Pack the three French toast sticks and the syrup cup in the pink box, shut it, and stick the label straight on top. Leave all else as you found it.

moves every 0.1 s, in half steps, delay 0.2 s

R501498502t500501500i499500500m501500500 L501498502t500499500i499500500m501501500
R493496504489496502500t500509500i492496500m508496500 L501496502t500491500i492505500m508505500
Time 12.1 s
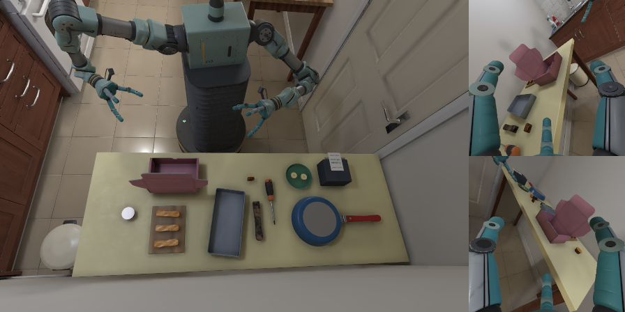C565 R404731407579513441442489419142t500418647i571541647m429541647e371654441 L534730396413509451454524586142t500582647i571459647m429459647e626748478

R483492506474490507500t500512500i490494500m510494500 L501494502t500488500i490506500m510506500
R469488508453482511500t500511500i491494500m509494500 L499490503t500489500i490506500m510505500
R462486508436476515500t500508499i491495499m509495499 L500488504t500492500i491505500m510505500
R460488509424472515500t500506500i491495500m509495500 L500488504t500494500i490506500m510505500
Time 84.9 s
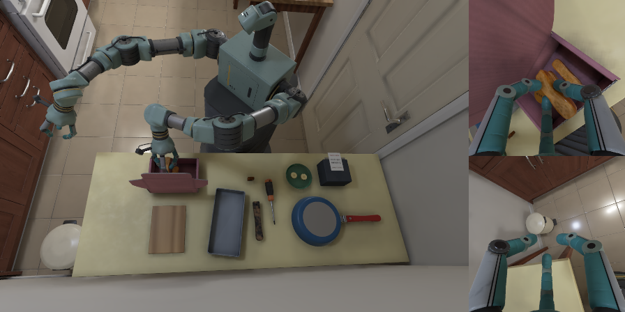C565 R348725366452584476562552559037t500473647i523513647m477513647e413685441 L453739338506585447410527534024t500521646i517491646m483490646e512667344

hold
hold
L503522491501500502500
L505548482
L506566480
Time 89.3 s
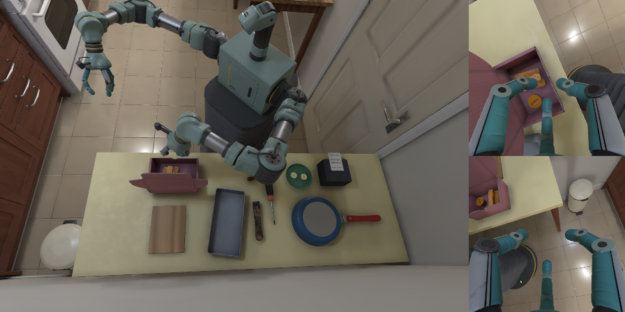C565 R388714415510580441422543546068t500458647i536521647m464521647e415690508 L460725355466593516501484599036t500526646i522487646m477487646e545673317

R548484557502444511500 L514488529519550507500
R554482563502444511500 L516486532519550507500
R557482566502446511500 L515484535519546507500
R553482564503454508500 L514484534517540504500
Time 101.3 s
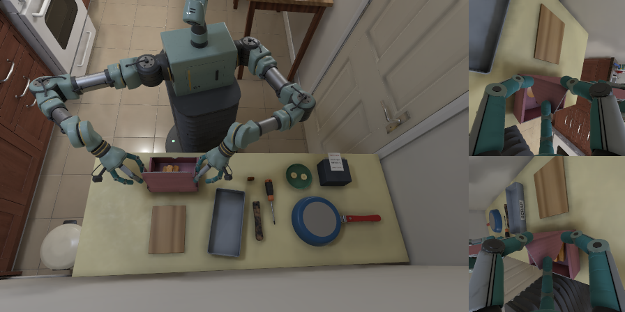C565 R432724323560573467448567554051t500466647i529517646m473517646e349695392 L487724326443573462453434442050t500534646i529484646m473482646e580685385

R510516534489474505500 L489516535488526493500
R509516532487474506500m495499501 L492516531487526494500m495501501
R507518529487474506500 L492518529487526494500m495501501
R507520526487474506500m496499502 L493520526487526494500
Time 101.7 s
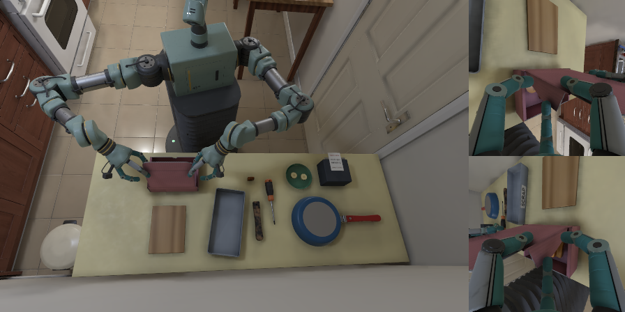C565 R435728330563573472437568538052t500466647i529517646m471517646e348695394 L484728332440573467441432457051t500534646i529483646m471483646e581687385

R507524526487474506500m497499501 L493524526487526491500m497501501
R507530529485474507500m498499501 L492530529487524491500
R506540532485476507500e497510509 L492540531487524491500e501510497
R503540527489478512500 L497542528490522488500e495510496
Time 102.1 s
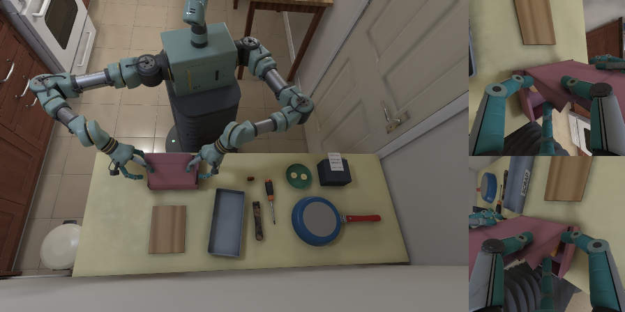C565 R436733334564573476430568521053t500466647i529517646m469517647e347696396 L482733336438573471432432472053t500534646i529483646m469483647e581689386

R497534518494480516500t500501499 L503536519496520483500m500501500e488498493
R494526509500482522500m500498500 L508528509500518478500
R491526504502484522500 L510526505504518476500m501501500
R487514491507488515500m501498499 L509520503505514478500t500498500
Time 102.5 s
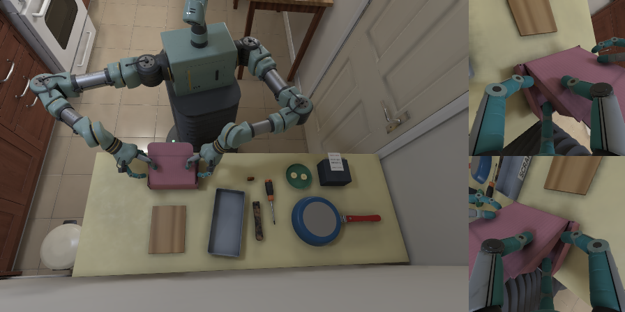C565 R435739337560578481423562510054t500465646i529517646m468518648e347696396 L483739339442578476424437482054t500535647i529483646m468483647e580689385

R484498472515492497500t500501500i499499500m503498499 L509512506505508482500m502501500
R480482451523498480500t500504499i494496498m508496497 L505506508505502485500
R476474437530500469500t500500501i500500501m502501500 L505504508506500484500t500496500
R489474435532506468500i501501500 L504504507506498484500
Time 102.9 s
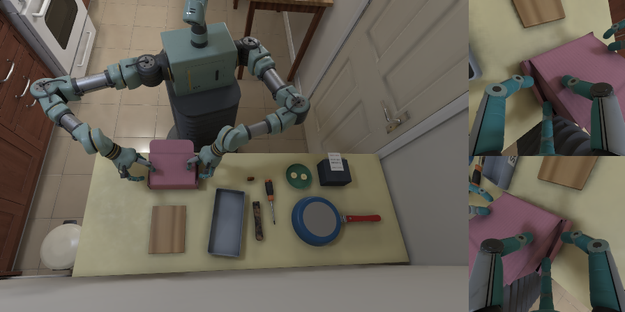C565 R432740333560580491421560511050t500467646i528516646m471515646e349697390 L484742340450584481416447486053t500536647i529483646m470483647e576685383

R515482443534510471500i503502501 L504504507506500484500
R553492457535518480500 L505506508506500484500t500495499
R586502471534526490500 L505506508506500484500t500495499
R609510485532528498500e543506434 L506508510505498485500
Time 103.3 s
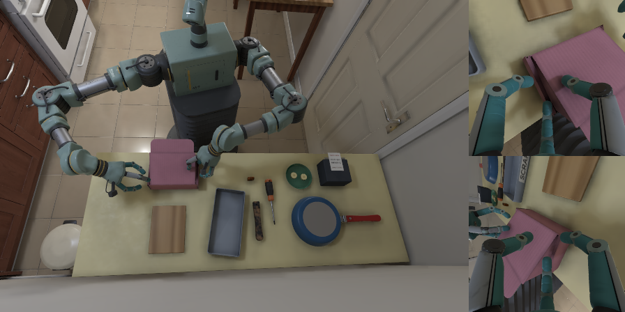C565 R434737322573568503434570528051t500466647i529517647m471517647e354698381 L485743341458589485412456484053t500536647i529483646m470483647e572682382

R617516497527526502500e546504435 L505510511505498485500t500495499
R609516506520518501500 L505516511504500488500
R591516513 L503522512503500491500t500495498
R562512515 L502522511
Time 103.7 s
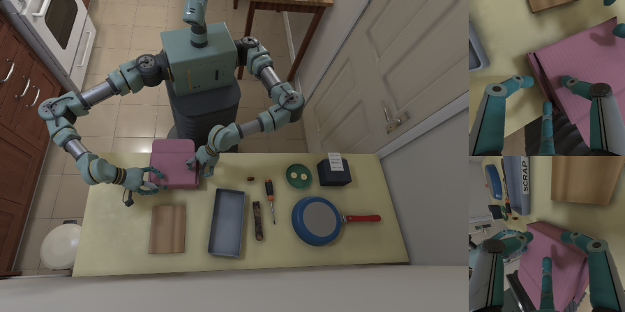C565 R455740320574567504441562551052t500466647i529517647m471517647e362699370 L486745342466593488408464482052t500534647i529483646m470483647e568679381

R534506512
hold
hold
Lt500497500
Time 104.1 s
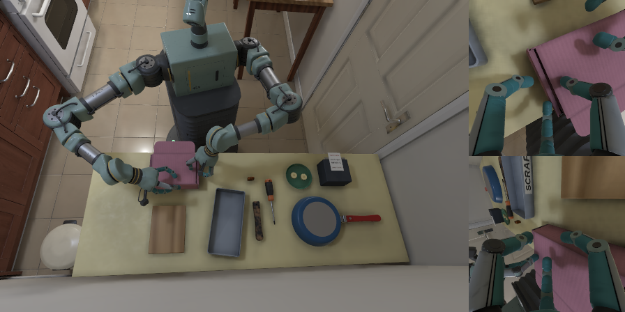C565 R461742322574567503441562552052t500466647i529517647m471517647e365700367 L486748343467594488408466482050t500532646i529483646m470483647e567680380

Lt500498500
R501502509 L503502508
R502512518 L503502515
R502524525 L504502521t500499500
R501532523 L503502524
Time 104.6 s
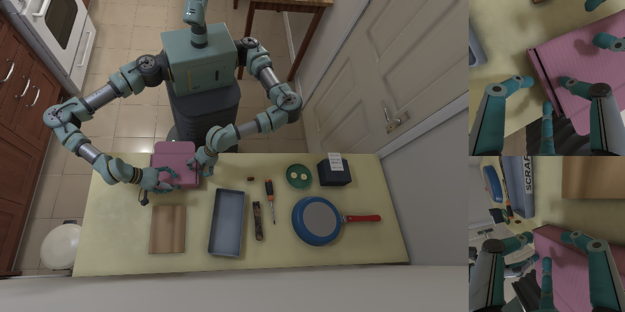C565 R461743323574567503442562552052t500466647i529517647m471517647e364700367 L486748344467594488408466482050t500532646i529483646m470483647e568680381

R501528516497500499500 L503482524
L501450528
L487426539497504502500t500501500
R504504502m500505501 L464428559490510506500
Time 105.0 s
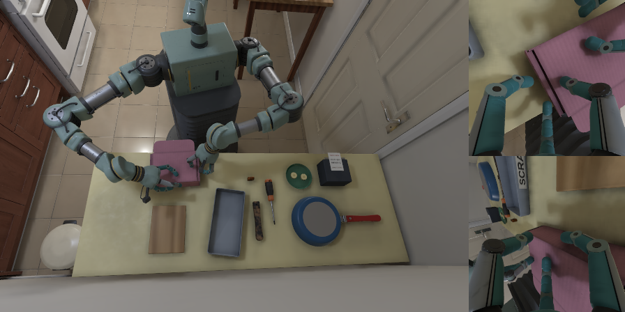C565 R461747325575567503442563552051t500466647i529517647m470513646e363702369 L486747347468594488408466482050t500532646i529483646m470483647e569677382

L440446577484516512500t500502500
Rm500506501 L422466586479522518500
Rm500507502 L412480589477524520500
L409488592477526520500
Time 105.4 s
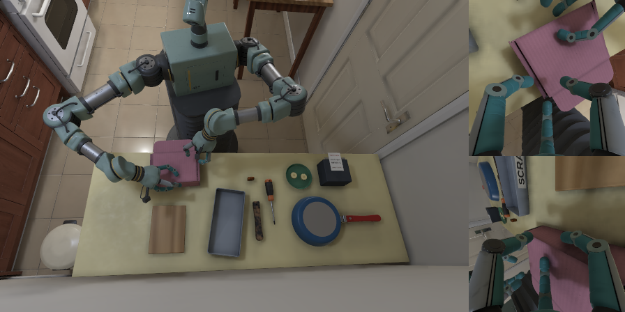C565 R461747326575566503442563552051t500466647i529517647m470512646e363702369 L479735357462591484409461490051t500533646i529483646m470483647e568671383

Rm500508502 L408502583480522517500
Rm501509502 L407528569485518514500
Rm501510502 L418550550491510508500
Rm501511502 L440564532
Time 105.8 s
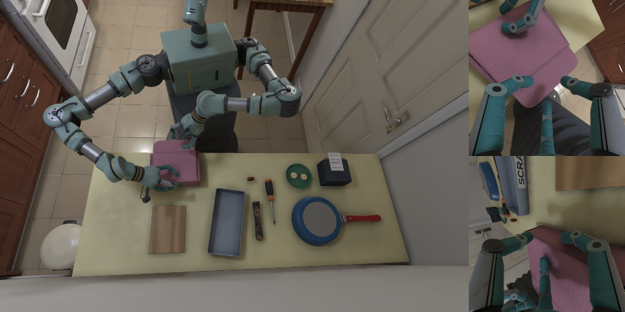C565 R461747326575566503442563552051t500466647i529517647m470512646e363702369 L462734372450584478413451510051t500534646i529484646m470483647e559674379

L464566514
Rm501512502 L485562503
Rm502512501 L496556493
Rm502512501 L502554489i501499501
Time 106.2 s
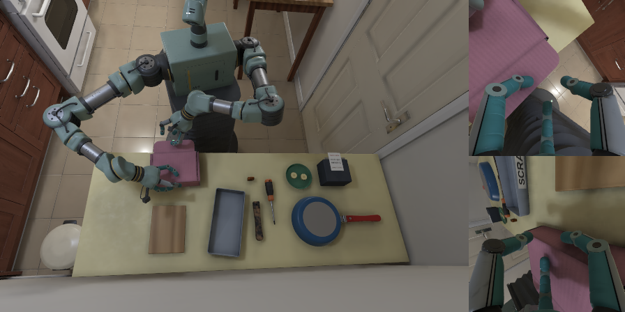C565 R461747325575566503442563552052t500466647i529517647m470514647e363702368 L451745377447582478415449513051t500534646i529484646m470483647e549683375

Rm501513501 L501548487
Li502494502
Rm500513501 L501516494
Li505491503
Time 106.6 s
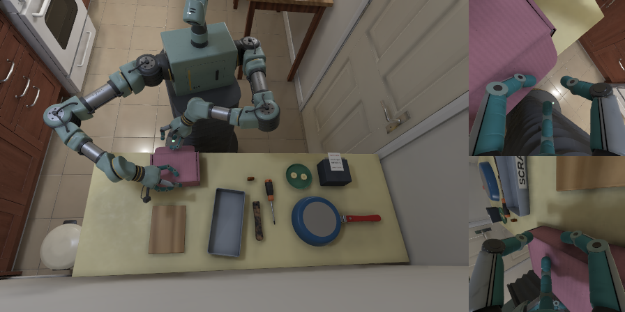C565 R462747326575566503442563552051t500466647i529517647m471515646e363702368 L451754376447582477415449514048t500534646i527489645m470483647e549689374

Rm500514501 L503506498503500501500i507489503
Li507488503
L502498511i508487503
Rm500515501 L501480531i508486503e494480502
